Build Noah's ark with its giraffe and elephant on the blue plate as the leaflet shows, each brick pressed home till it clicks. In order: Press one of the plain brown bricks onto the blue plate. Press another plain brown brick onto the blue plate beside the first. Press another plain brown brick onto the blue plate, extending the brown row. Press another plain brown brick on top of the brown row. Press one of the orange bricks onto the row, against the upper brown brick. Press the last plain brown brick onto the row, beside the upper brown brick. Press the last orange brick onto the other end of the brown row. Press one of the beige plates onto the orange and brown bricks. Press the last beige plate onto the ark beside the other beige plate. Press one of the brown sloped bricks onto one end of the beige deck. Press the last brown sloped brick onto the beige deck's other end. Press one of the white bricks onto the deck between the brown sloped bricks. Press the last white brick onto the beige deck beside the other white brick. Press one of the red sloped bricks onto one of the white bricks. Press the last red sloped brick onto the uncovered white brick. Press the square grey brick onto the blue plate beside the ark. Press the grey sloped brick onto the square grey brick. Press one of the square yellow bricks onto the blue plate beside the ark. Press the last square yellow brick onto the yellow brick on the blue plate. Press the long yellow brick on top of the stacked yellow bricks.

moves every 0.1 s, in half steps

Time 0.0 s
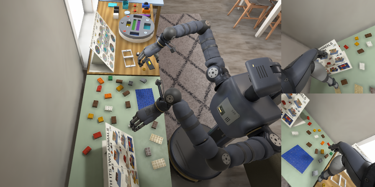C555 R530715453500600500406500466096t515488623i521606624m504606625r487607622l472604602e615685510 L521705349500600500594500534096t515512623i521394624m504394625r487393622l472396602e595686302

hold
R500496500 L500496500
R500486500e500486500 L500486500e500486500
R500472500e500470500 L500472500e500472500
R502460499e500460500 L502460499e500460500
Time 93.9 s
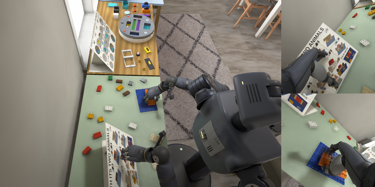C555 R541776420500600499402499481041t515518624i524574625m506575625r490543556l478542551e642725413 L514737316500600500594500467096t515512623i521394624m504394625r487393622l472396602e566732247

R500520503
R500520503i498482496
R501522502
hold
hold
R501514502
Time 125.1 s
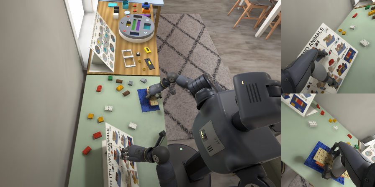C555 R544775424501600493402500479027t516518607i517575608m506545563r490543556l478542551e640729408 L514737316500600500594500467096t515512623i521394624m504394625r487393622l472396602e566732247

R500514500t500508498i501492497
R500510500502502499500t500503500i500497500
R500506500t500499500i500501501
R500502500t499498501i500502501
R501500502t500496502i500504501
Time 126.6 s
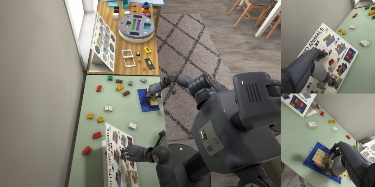C555 R544772424501600495402500479016t517525606i517569608m506543574r490540566l479539560e641728408 L514737316500600500594500467096t515512623i521394624m504394625r487393622l472396602e566732247

R502498499507500502500t500504500i500495500
Rt499497499i500494498r500500499l500500499
R500504500503500500500t500497500i500498500r500501500l500499500
Rt500499500i500498500
R500506500t501507498i501493498m500500498r500500498l500500499
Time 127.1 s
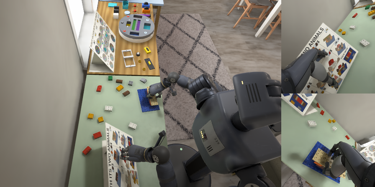C555 R544772424500600500402500479011t517527606i518563607m506543574r490540566l479539560e642728407 L514737316500600500594500467096t515512623i521394624m504394625r487393622l472396602e566732247

R500506500t500502500i500501500m500500501r500499500l500501500
R500506500t500503499i500498499m499500500r500500499
R500506500t500499502i499504502m500500501r500500501l500500501
R500506500t500500501
R502512499t500499501
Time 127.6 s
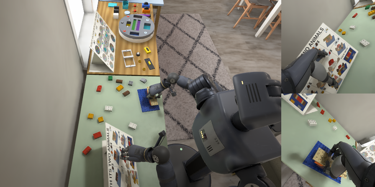C555 R544774424500600500402500479007t518531606i518562608m506543574r490540566l478539560e641729407 L514737316500600500594500467096t515512623i521394624m504394625r487393622l472396602e566732247

R502520499
R502526499i500501500
R502534499
R502540499
R500540497i499502502
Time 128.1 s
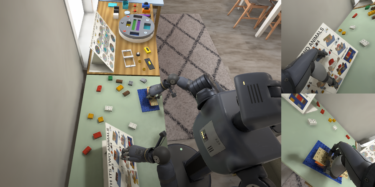C555 R544775425498600501402498479006t517532603i518563605m506543574r490540566l478539560e641729406 L515737316500600500594500467096t515512623i521394624m504394625r487393622l472396602e566732246

R502538499t501501502i500499501m500500499r500500499l500500499
Rt501503502i500496501m500500497r500500497l501500497
Rt502506501i501493500
Rt502506501i501493500m500500497r500500497
R507532499t500503501i500496502m500500497r500500497l501500497
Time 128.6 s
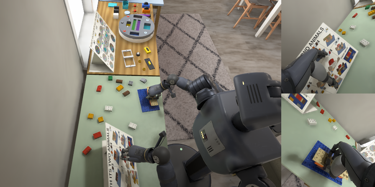C555 R543776424498600501402498479000t519537601i519559602m507543571r490540563l479539557e641730406 L514737316500600500594500467096t515512623i521394624m504394625r487393622l472396602e566732246

R509522498t499500503i500499504m500500497e499504490
R509510498t499498504r500500498l500500498e501502492
R507502499t499495504i499502504m499500500r499500500l500500501
R506494500t499493504i499505504m500500502r500500503
R504484502t498492502i498507503r500500504
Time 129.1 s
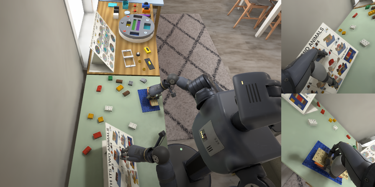C555 R544775424500600500402500479001t518535605i518560606m506543569r490540561l479539556e641730405 L514737316500600500594500467096t515512623i521394624m504394625r487393622l472396602e566732246

R501478502t499492502i499506502m500500502r500501503l500500502
R500484500m500500505r500501503
Rr500500502l500500502
Rl500500502
hold
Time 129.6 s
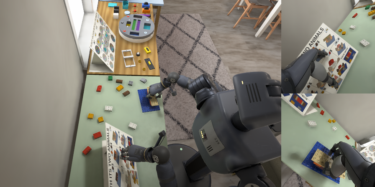C555 R544772424500600500402500479012t517527607i517566608m506543574r490540566l479539559e641729407 L514737316500600500594500467096t515512623i521394624m504394625r487393622l472396602e566732247

R500498500
R500488500
R500476500
R500466500
R500460500
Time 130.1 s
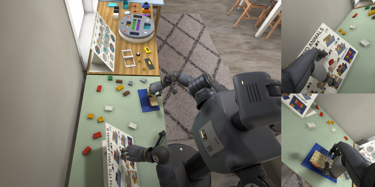C555 R544767424500600500402500479012t518527607i517566608m506543574r490540566l479539559e642727408 L514737316500600500594500467096t515512623i521394624m504394625r487393622l472396602e566732247

R500464500
R502474499
R501486502
hold
R500500500
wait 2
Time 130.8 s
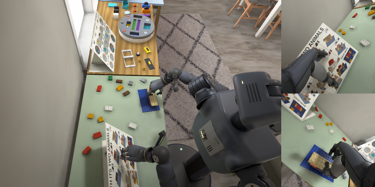C555 R544761424500600500402500479012t518527607i517566608m506543574r490540566l479539559e642726411 L514737316500600500594500467096t515512623i521394624m504394625r487393622l472396602e566732246

Rt500498504i499504506m500500504
Rt500488513i500516515m499502520
Rt501476517i502530517m498523542
Rt501468513i504532510m500555545
Rt499473504i506522501m501554529
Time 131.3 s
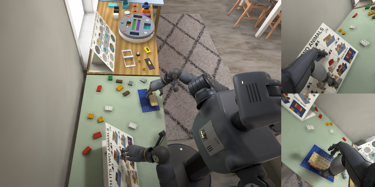C555 R544762424500600500402500479074t518499625i519600626m505577623r490540566l479539559e642726411 L514737316500600500594500467096t515512623i521394624m504394625r487393622l472396602e566732246

Rt497484499i505509498m502537510
Rt497492498i503504499m501518500
Rt498497499
hold
hold
Rm500501500
